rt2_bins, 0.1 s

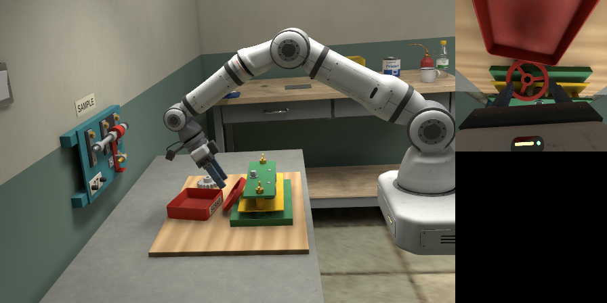R 613 -65 105, -50 3 -87, 8 -99 -8, 73. Base. Camera 389 1242 589, 15 -95 -29, -99 -13 -8

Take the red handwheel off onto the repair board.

0 126 126 125 128 139 130 57 128 128 128
